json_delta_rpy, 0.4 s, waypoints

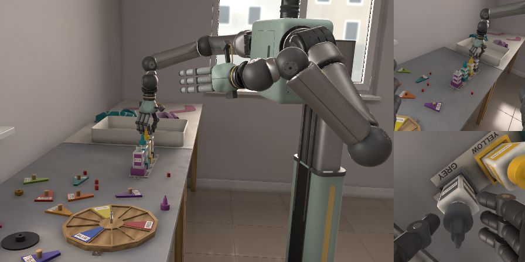R 480 -545 136, 1 -1 -100, 72 69 0, 44, tips 0 -31 145, 23 28 147, 0 31 147, -23 28 147. L 379 224 462, 33 -93 -16, -94 -34 4, 126, tips 0 76 145, 23 -74 147, 0 -74 147, -23 -74 147. Base. Camera 630 1355 585, -19 -95 -23, -98 19 4

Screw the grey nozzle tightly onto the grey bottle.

{"right": {"position": {"x": 0.7, "y": -0.3, "z": 0.9}, "rotation": {"roll": 0.0, "pitch": 0.4, "yaw": 52.0}, "thumb": {"thumb_x": 0.0, "thumb_y": 0.0, "thumb_z": -0.5}, "index": {"index_x": 0.0, "index_y": 0.8, "index_z": 0.1}, "middle": {"middle_x": 0.0, "middle_y": -1.7, "middle_z": -0.1}, "ring": {"ring_x": 0.0, "ring_y": 0.7, "ring_z": 0.2}}, "left": {"position": {"x": -0.1, "y": 0.1, "z": 0.3}, "rotation": {"roll": -0.1, "pitch": -0.1, "yaw": 0.0}}, "base": {"forward": 0.0, "left": 0.1, "turn_left": 0.0}}
